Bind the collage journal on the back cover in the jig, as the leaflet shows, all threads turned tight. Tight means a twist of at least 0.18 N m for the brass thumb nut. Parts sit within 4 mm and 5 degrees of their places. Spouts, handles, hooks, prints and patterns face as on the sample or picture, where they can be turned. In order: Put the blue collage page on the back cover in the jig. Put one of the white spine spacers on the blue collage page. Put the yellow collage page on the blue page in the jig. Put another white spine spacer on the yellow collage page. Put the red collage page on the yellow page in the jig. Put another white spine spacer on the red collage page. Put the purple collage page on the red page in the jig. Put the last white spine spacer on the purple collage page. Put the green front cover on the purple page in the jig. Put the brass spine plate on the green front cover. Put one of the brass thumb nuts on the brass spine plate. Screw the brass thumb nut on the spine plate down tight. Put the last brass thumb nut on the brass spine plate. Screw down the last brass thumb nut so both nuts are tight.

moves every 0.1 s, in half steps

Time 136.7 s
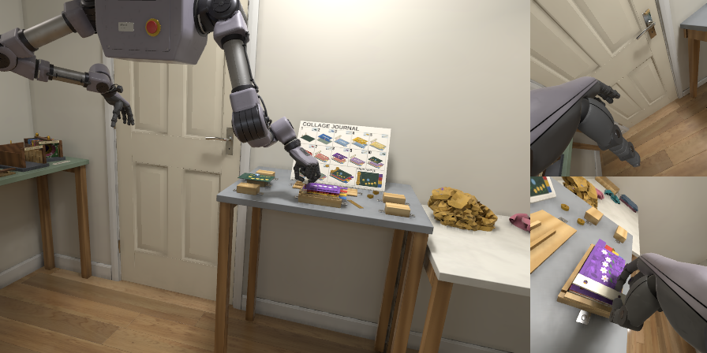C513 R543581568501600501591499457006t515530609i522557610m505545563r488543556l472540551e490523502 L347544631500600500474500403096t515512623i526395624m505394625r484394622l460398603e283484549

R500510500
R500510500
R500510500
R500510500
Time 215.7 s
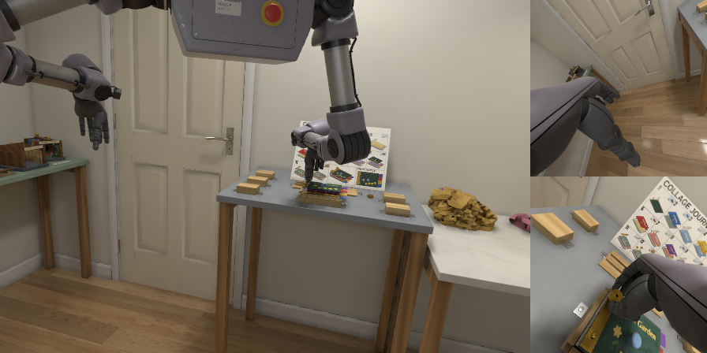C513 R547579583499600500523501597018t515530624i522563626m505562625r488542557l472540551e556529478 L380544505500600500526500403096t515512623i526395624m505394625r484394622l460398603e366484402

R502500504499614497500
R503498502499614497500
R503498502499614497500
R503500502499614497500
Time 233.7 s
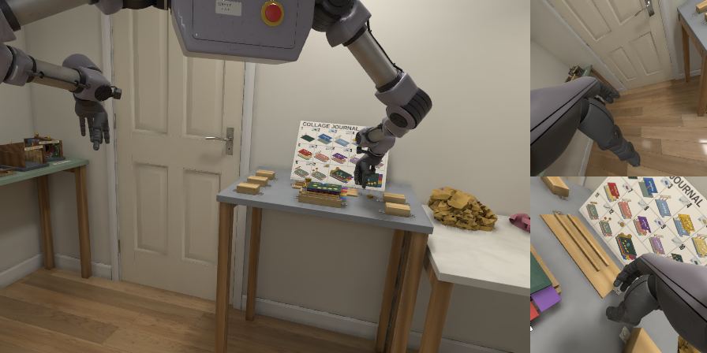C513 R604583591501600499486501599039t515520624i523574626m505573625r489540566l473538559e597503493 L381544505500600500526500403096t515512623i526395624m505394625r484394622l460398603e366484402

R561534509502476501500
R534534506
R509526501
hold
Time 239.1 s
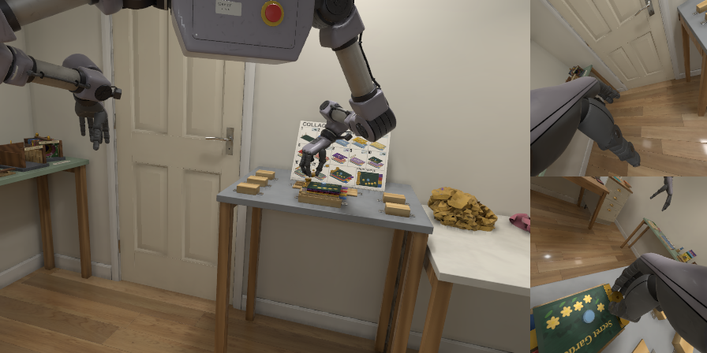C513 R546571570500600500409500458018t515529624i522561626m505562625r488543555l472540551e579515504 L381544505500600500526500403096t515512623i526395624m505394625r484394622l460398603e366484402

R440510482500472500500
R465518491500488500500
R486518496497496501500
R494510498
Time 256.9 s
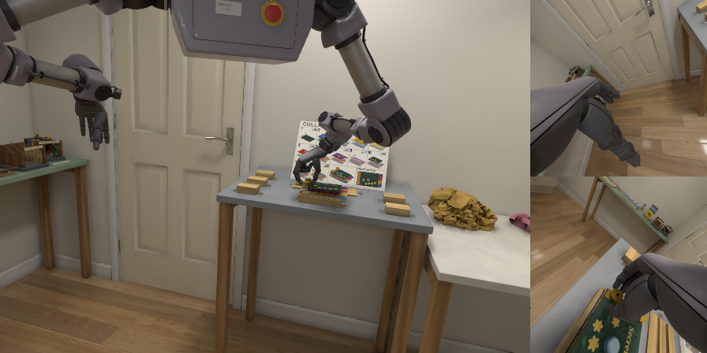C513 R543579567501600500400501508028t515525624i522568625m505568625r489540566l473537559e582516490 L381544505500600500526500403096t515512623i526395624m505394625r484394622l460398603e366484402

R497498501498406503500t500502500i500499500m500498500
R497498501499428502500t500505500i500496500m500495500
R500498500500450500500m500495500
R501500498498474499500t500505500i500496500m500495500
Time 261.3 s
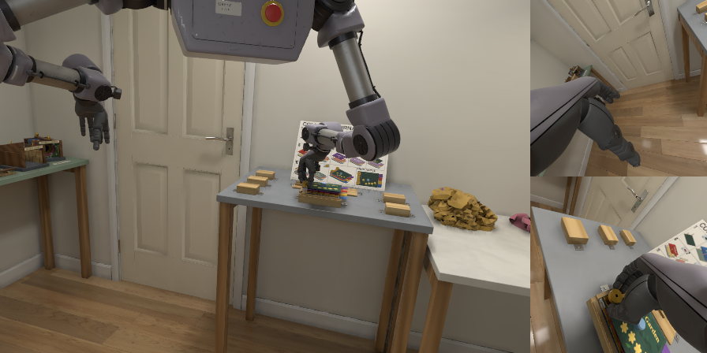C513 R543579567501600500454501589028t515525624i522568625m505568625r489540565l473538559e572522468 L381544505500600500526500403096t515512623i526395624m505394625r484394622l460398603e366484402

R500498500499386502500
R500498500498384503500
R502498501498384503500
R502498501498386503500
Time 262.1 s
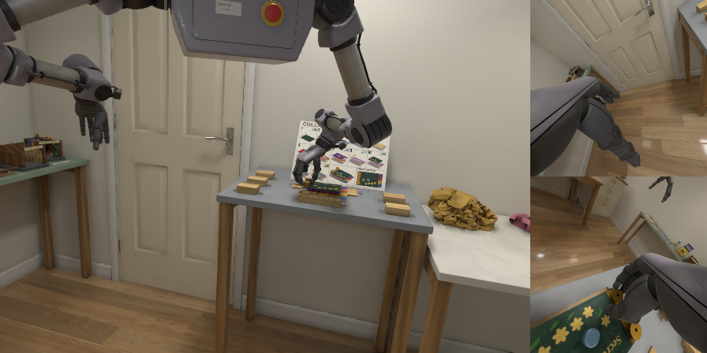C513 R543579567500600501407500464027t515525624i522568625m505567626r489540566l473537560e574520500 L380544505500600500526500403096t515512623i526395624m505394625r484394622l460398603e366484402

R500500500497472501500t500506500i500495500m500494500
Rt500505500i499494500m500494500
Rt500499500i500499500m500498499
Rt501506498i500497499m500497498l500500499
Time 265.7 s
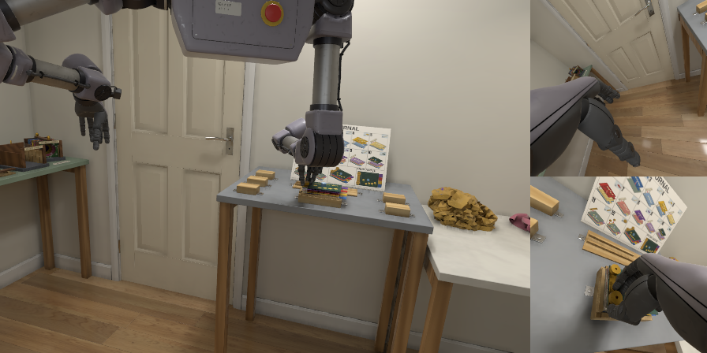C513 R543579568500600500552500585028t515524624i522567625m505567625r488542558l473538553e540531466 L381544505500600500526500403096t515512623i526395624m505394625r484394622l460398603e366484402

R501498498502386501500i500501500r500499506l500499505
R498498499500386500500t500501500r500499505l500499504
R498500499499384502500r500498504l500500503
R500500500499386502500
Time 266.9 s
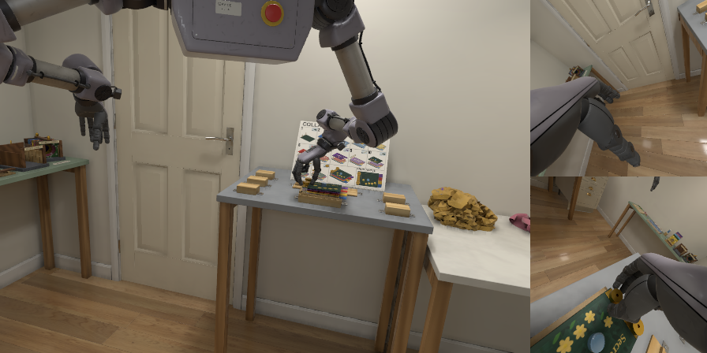C513 R543579567500600501403500476028t515526624i522568626m505568625r489540566l473537559e577519498 L381544505500600500526500403096t515512623i526395624m505394625r484394622l460398603e366484402

R500500500497450501500t500505500i499494500m500495500
R500500500497472501500t500505500i499493500m500495500
Rt500504500i500499499m500501500
Rt500506498i500495498m500497498
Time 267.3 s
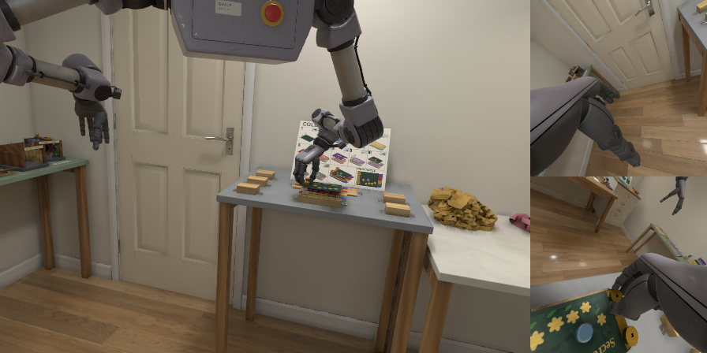C513 R543579567499600500411500454020t515529625i522565626m505564626r489540566l473537559e571520503 L380544505500600500526500403096t515512623i526395624m505394625r484394622l460398603e366484402

Rt501512496i499492497m500494497r500501498l500500498
R500498500500502500500t501516494i499488496m500490496r500500497
R500498500500516500500i499489497l500500497
R500498500500534500500r500500497
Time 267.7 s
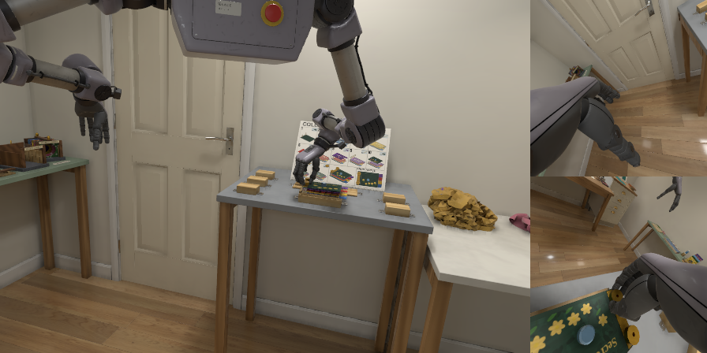C513 R543579567500600500408500461018t515531624i522563625m505563625r489540563l473537557e572520502 L381544505500600500526500403096t515512623i526395624m505394625r484394622l460398603e366484402

R501500498500558500500m500492497r500500497l500500498
R500500500500578500500t503516495l500500498
R502500501501596498500r500500497l500500498
R502498501501610498500
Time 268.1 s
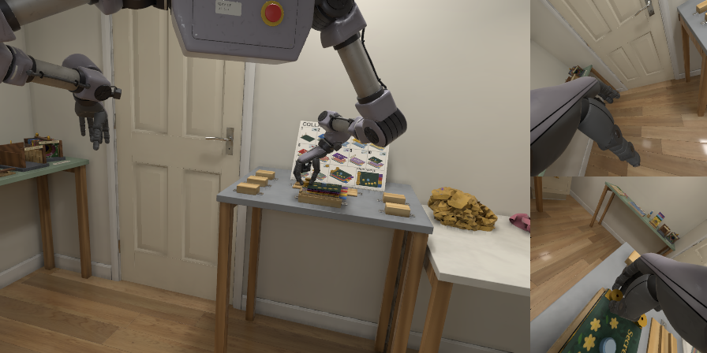C513 R543579567501600499402501518017t515531624i522564626m505563625r489540559l473537554e582517491 L381544505500600500526500403096t515512623i526395624m505394625r484394622l460398603e366484402

R500498500502614501500r500501497l500501498
R500500500502614501500
R500500500503614499500
R500498500503616499500r500501499l500501498
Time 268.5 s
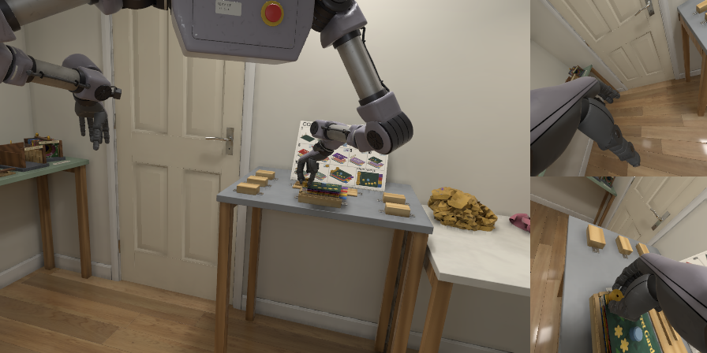C513 R543579567500600499446500584017t515531624i522564626m505563625r488541557l473538553e579519472 L381544505500600500526500403096t515512623i526395624m505394625r484394622l460398603e366484402

R502498501501616498500
R501500503501614498500
R501500503501616496500t501516495m500493497r500501499l500501499
R502500501499616497500
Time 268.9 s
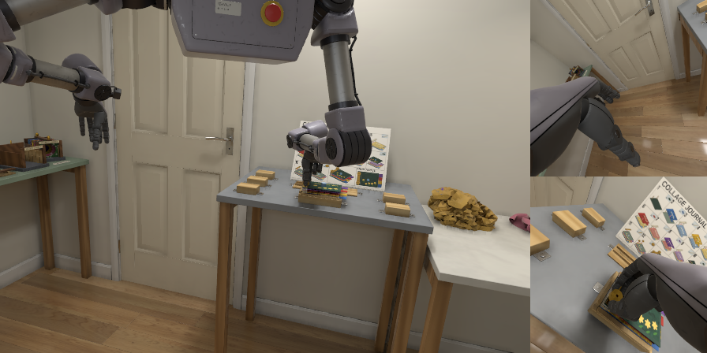C513 R543579567499600500524501597017t516531624i522563625m505562625r488542556l472540551e552528463 L380544505500600500526500403096t515512623i526395624m505394625r484394622l460398603e366484402

R502498501499612497500
R502498501499614497500
R502498501499614497500
R503498502499614497500
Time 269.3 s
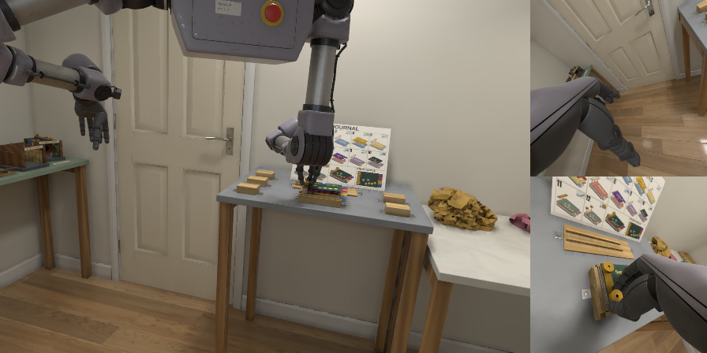C513 R543579567499600500588501548017t515530624i522563625m505562625r488543556l472540551e531532471 L380544505500600500526500403096t515512623i526395624m505394625r484394622l460398603e366484402

R503498502499606497500
R502498501499590497500t501513496i499493498m500495498
R503498499498568499500t501504499i500498499m500498499
R503500499500544500500t501500500i500501500m500501500
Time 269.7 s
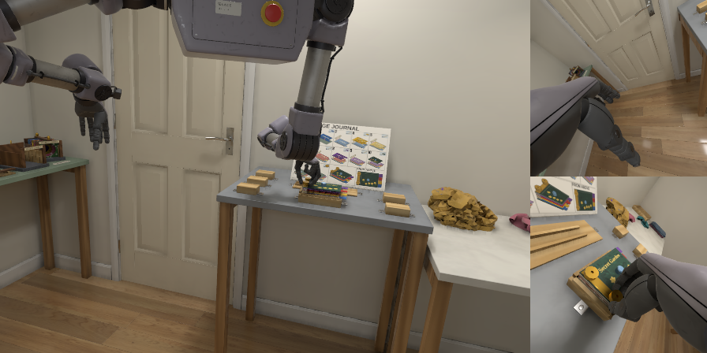C513 R543579568500600500600500492019t514529624i522563625m505563625r488543556l472540551e525532487 L381544505500600500526500403096t515512623i526395624m505394625r484394622l460398603e366484402

R503500499500510500500t501500500
R502500501500476500500t501500500i500501500m500501500
R500500500500444500500i500501500m500501500
R500500500500420500500t500498500i500503500m500503500
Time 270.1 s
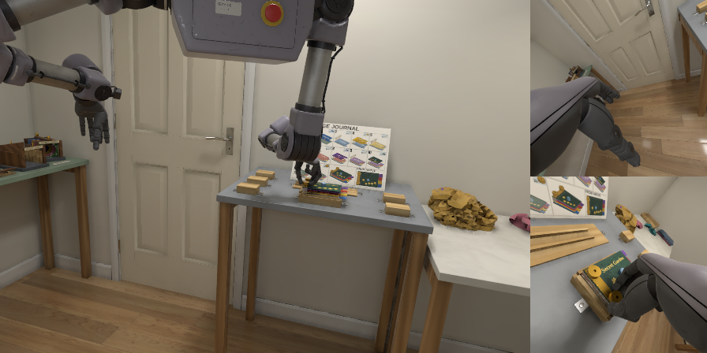C513 R543579568500600500599500514022t516527624i522565625m505564625r488543556l472540551e525532484 L381544505500600500526500403096t515512623i526395624m505394625r484394622l460398603e366484402

R501500498500404500500t500498499i500504500
R501500498500392500500t499498499
R501500498500386500500
R501500498502386501500i500501500m500501500r500499503l500499503
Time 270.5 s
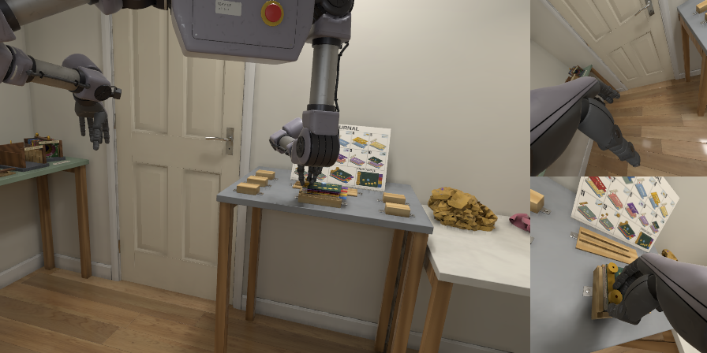C513 R543579567500600499562501579027t515525624i522568625m505567625r488543556l472540551e535531469 L381544505500600500526500403096t515512623i526395624m505394625r484394622l460398603e366484402

R500498500502386501500t500500501r500499505l500499504
R500498500502384501500m500501500r500499505l500499505
R500498500501384503500r500499506l500499505
R501498498501386503500r500499505l500499504
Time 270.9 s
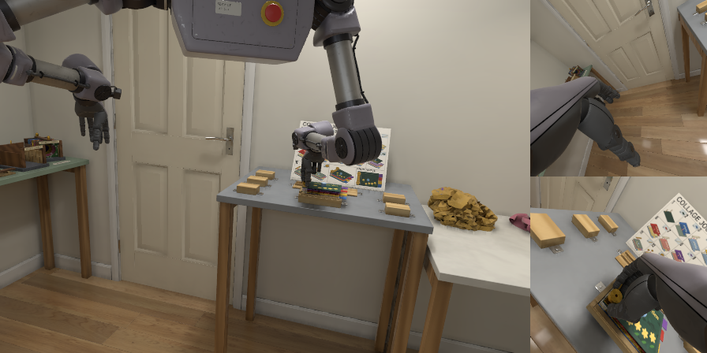C513 R543579567501600499485501599028t515525625i522569625m505568625r489541562l473538557e558527464 L381544505500600500526500403096t515512623i526395624m505394625r484394622l460398603e366484402

R500498500501384503500r500499504l500499503
R498500499501386503500
R500498500501386503500r500500501l500500501
R500498500498384503500r500500501l500500501
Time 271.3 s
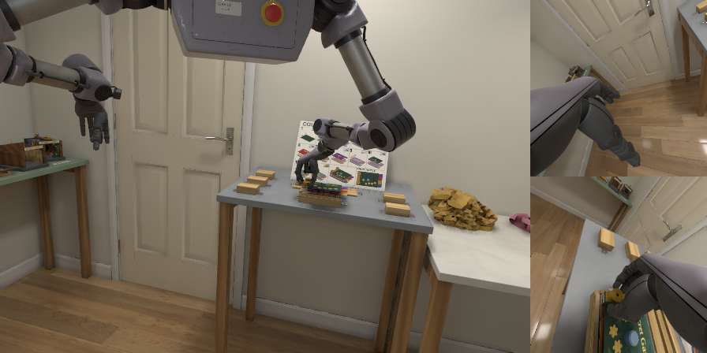C513 R543579567502600500418501557028t515525625i522569625m505568625r489540565l473538559e581517475 L381544505500600500526500403096t515512623i526395624m505394625r484394622l460398603e366484402

R499496502498384503500
R499496502498388503500
R500498500499394502500
R499498502499410502500t500502500i500498500m500499501
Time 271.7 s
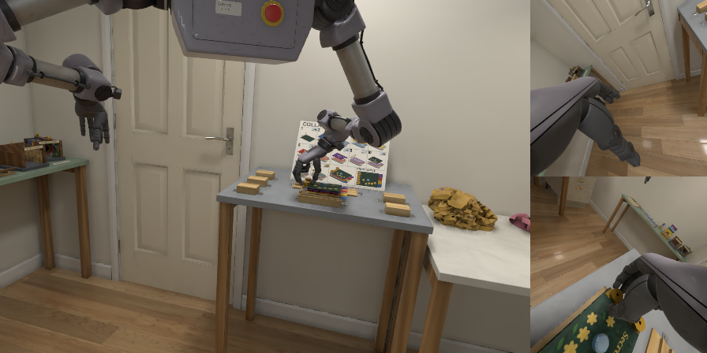C513 R543579567501600501401501484028t515525625i522569625m505568625r489540566l473538560e580518494 L381544505500600500526500403096t515512623i526395624m505394625r484394622l460398603e366484402

R498498499498430503500t500506500i499495500m500496501
R498498499499448502500
R500498500498472499500t500505500i499494500m500494500
Rt500501499i500498499m500498499
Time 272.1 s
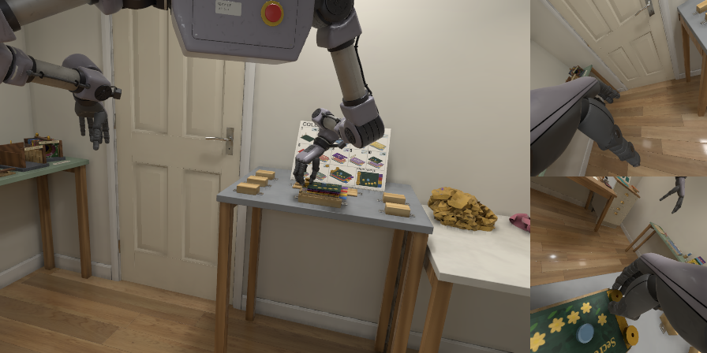C513 R543578567500600500411500455020t515529625i522565626m505564626r489540566l473538560e571520502 L380544505500600500526500403096t515512623i526395624m505394625r484394622l460398603e366484402

Rt501508498i500496499m500496498r500500499l500500499
Rt501515496i499493498m500494497r500500497l500500497
R500500500500504500500t502518494i499491497m500492496
R500500500500516500500i499490497m500492497r500500497
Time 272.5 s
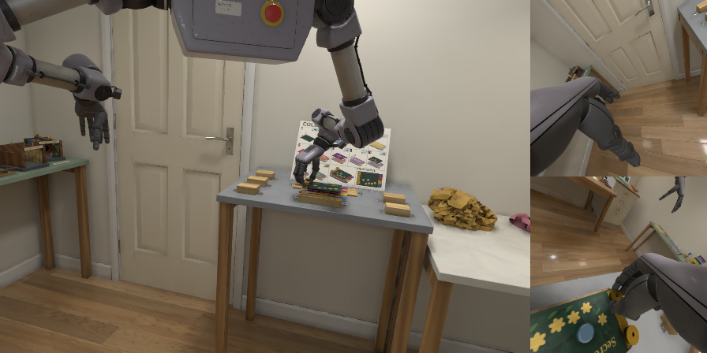C513 R543579567500600500410500457018t515531624i522564625m505563625r489540563l473538557e571520503 L381544505500600500526500403096t515512623i526395624m505394625r484394622l460398603e366484402

R500500500500534500500t502517495m500491497r500500497l500500498
R500500500500558500500t502517495i499490497m500492497l500500498
R500500500502578501500r500500497l500500498
R500500500502596501500r500501497l500500498
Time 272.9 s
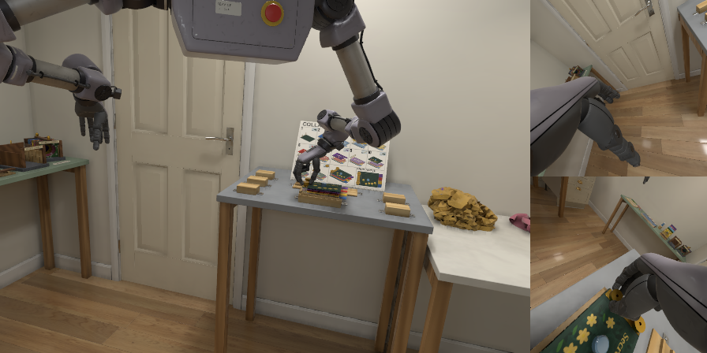C513 R543579567500600500400500500018t515531624i522564625m505563625r489540560l473538555e579518494 L381544505500600500526500403096t515512623i526395624m505394625r484394622l460398603e366484402

R500500500500606500500
R500500500502612501500r500501497l500501498
R499500502503616499500
R499500502503614499500
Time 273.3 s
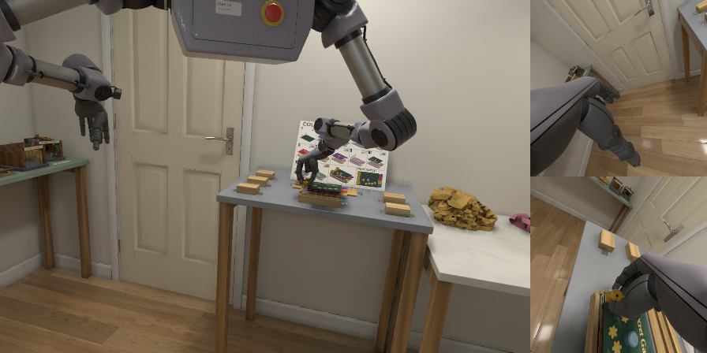C513 R543579567500600499431501572017t515531624i522564625m505563625r488541557l473539553e582517476 L381544505500600500526500403096t515512623i526395624m505394625r484394622l460398603e366484402

R498500503503614499500r500501499l500501498
R501500503503614499500
R499500504501614498500
R499500504499614497500
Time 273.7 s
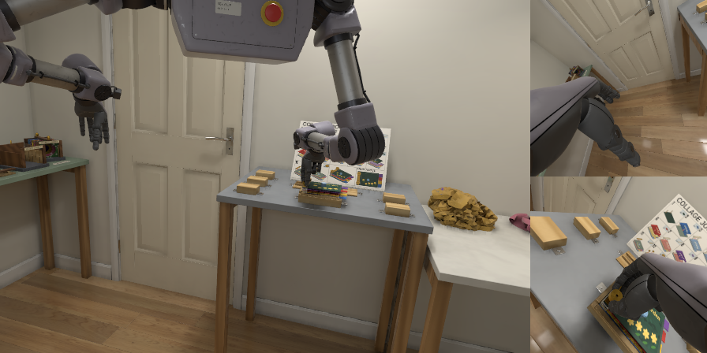C513 R543579567499600499504501600017t515530624i522563625m505562625r488542556l472539551e560526463 L380544505500600500526500403096t515512623i526395624m505394625r484394622l460398603e366484402

R499500504499616497500
R502498504501616496500
R502498504499614497500
R502500504499614497500
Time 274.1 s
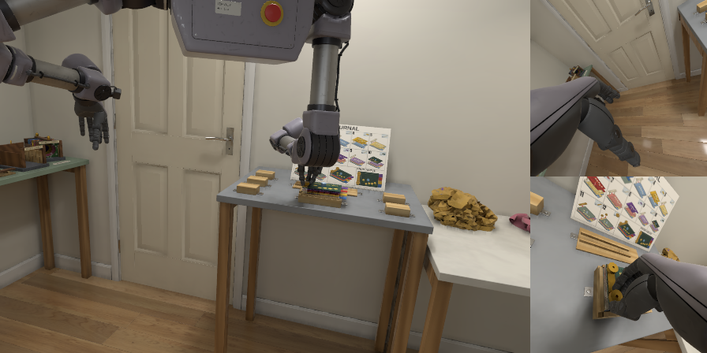C513 R543579567498600500576501565018t514530625i522563625m505562625r488542556l472539551e535531468 L380544505500600500526500403096t515512623i526395624m505394625r484394622l460398603e366484402

R502500504499612497500
R502498504499604497500t503519494i499492498m500495498r500501500l500501500
R503498502497592498500t502514496i500494499m500496499
R503498502497572498500t501505499i500498500m500498500r500499500
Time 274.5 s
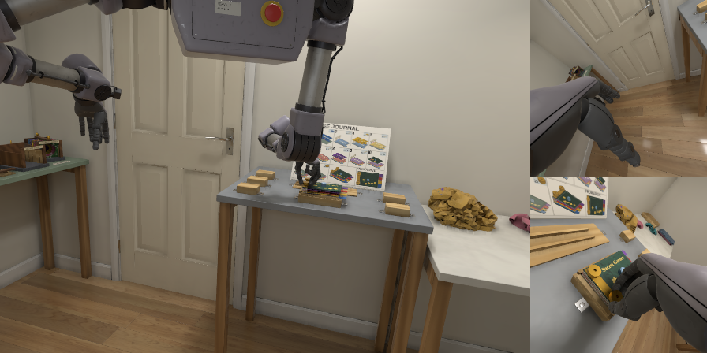C513 R543579568499600501600501500018t513530625i522563625m505562625r488543556l472540551e526532484 L380544505500600500526500403096t515512623i526395624m505394625r484394622l460398603e366484402

R503498502498548499500t501500500i500500499m500500499r500499500l500499500
R502500501498510499500t501500500i500501499m500500499
R502502501498476499500t501500500i500502500m500501500
R500502500497444501500m500501500
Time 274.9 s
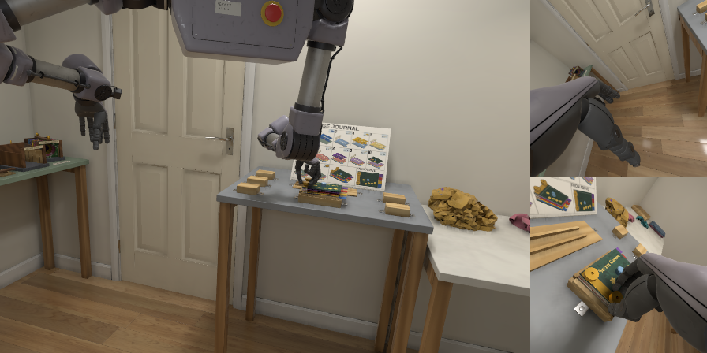C513 R543579568500600501600500500022t513527625i522564625m505563625r488542556l472539551e525532487 L381544505500600500526500403096t515512623i526395624m505394625r484394622l460398603e366484402

R500502500499422502500t501498499i500504500m500503500
R500500500500406500500t501497500m500505500
R499500497500394500500t501496500i500502500
R499500497500386500500t500498500m500502500
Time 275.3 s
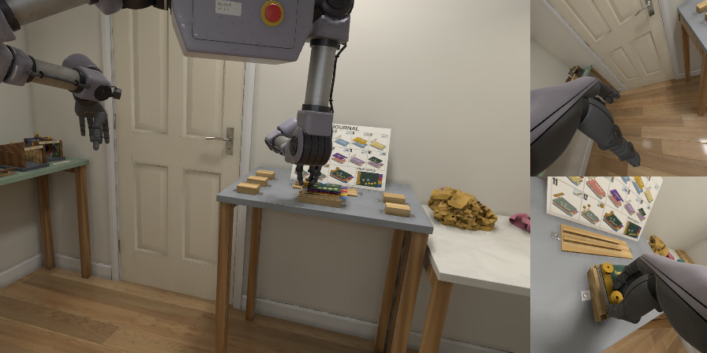C513 R543579568500600499577501563029t515524625i522567625m505568625r488542556l472539551e531532473 L381544505500600500526500403096t515512623i526395624m505394625r484394622l460398603e366484402

R499500497502384501500r500500502l500500501
R501500498502384501500t500501500i500501500r500499505l500499504
R501500498502384501500r500499505
R500500500502384501500t501502500r500499506l500499505
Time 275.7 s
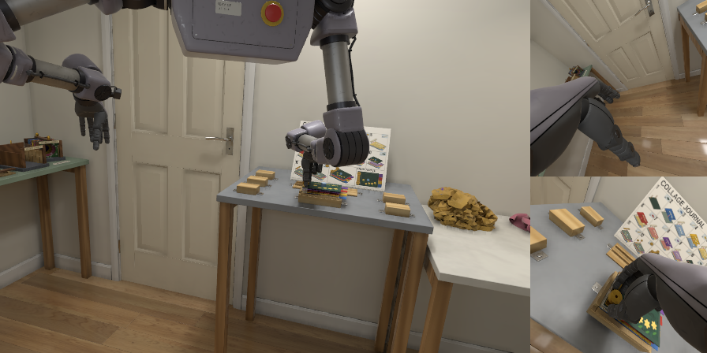C513 R543579568501600500506500600029t514524625i522568625m505568625r488541561l473538554e551528463 L381544505500600500526500403096t515512623i526395624m505394625r484394622l460398603e366484402

R498500499499384502500r500499505l500499505
R498500499499384502500m500501500r500499504
R501498498499386502500
R503498499499386502500r500500501l500500501
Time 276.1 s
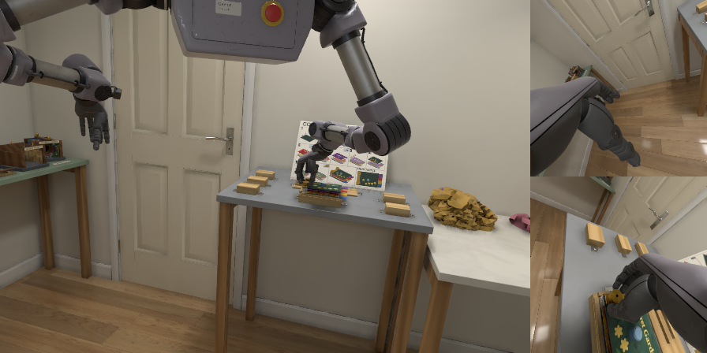C513 R543579567502600501432501573028t515525625i522568625m505568625r489540565l473537559e577520471 L381544505500600500526500403096t515512623i526395624m505394625r484394622l460398603e366484402

R503500499498388503500r500500501
R500498500498384503500
R500498500498386503500
R499498502496396502500
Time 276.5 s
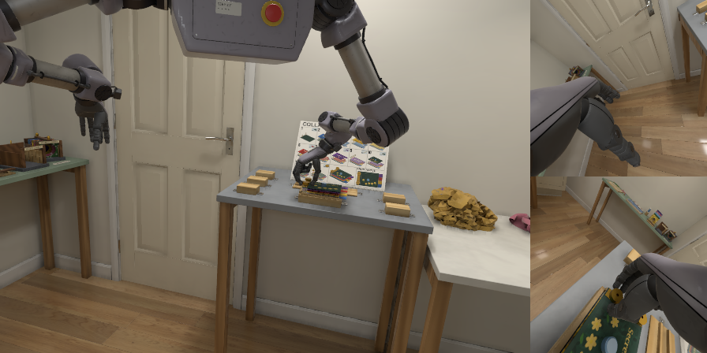C513 R543579567501600501400501502028t515525625i522568625m505569625r489540566l473537559e582516489 L381544505500600500526500403096t515512623i526395624m505394625r484394622l460398603e366484402

R500498500497408501500t500503500i500499500m500499500
R500496500497430501500t500506500i500496500m500496500
R501498498497448501500
R498498499497472501500t500505500i500496500m500496500
